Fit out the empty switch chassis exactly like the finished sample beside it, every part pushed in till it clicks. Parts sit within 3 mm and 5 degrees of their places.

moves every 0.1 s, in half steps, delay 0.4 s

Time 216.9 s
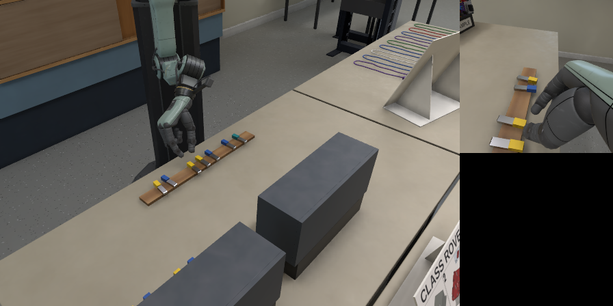C537 R467674482531587461422500437008t520537649i521575650m508552589r486549580e437657600

R501512498
R500508500500498500500
hold
hold
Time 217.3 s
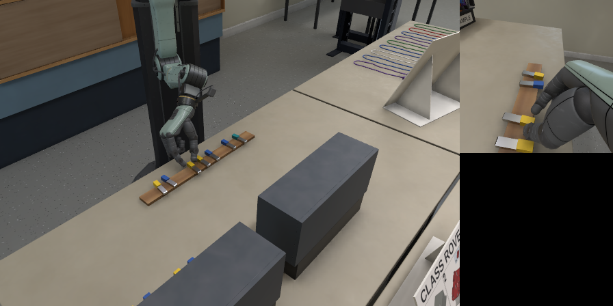C537 R468680479531587461422500437008t520537649i521575650m508552589r486549580e438657598

Rt498502500i500497500
Rt499505500i501494500
Ri501494500
Rt499506500i501494500
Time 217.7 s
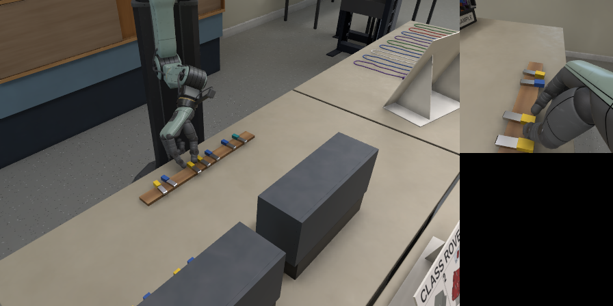C537 R468681479532586461423500436007t521537649i521575650m508552589r486549580e438657599

Rt499504500i500497500
Rt499508497i501493497m500500499r500500499
Rt500515495i502487495m500500496r500500496
Rt500520493i503482493
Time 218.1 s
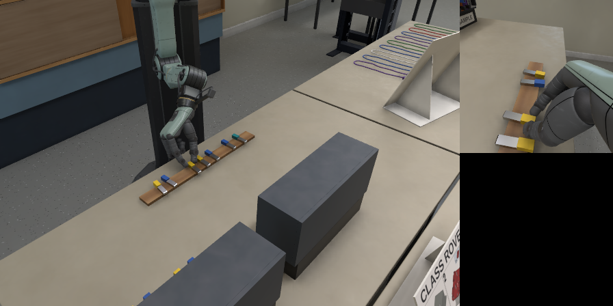C537 R469681479532586461423500436003t521539649i522570651m508552589r486549580e438657599

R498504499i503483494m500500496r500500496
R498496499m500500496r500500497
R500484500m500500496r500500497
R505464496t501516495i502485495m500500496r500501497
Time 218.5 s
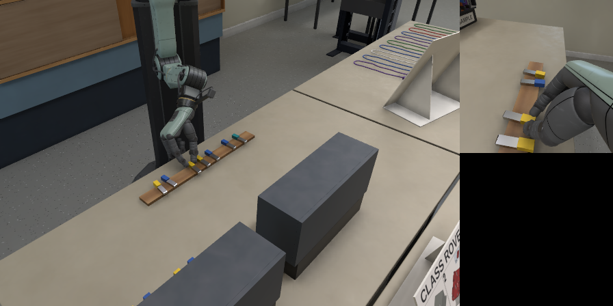C537 R469681479532586461423500436001t521540649i522568650m508552587r486549577e438657599

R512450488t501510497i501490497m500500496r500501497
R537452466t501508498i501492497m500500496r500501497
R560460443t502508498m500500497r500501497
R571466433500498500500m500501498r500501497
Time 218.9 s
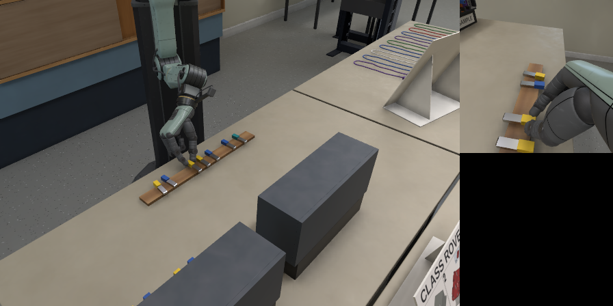C537 R469679479532587461423500437000t519541649i522568650m508553582r486549573e438657598

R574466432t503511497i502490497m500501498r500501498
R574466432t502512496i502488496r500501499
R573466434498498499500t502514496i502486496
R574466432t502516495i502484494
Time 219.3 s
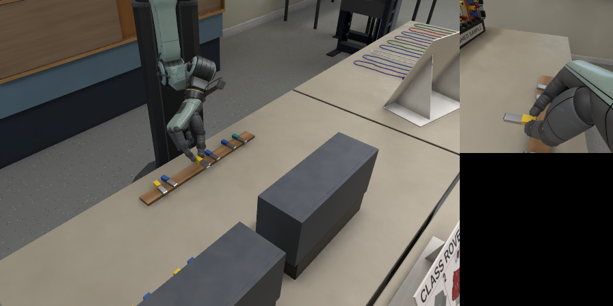C537 R478669470531587461423499437001t519541649i522569650m508553577r486550569e443657587

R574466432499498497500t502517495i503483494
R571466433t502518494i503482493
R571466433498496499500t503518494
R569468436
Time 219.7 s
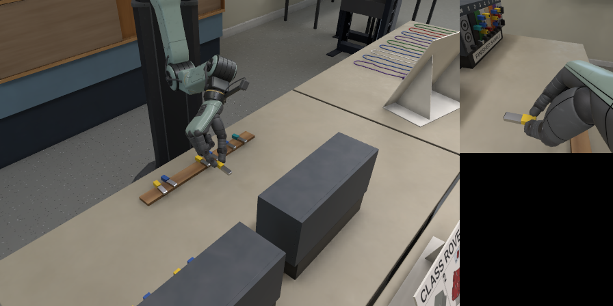C537 R494662455532586461424499436001t520541649i521569651m508554576r486551568e455652568

R563472442
R551482454
R541490464
R527496474
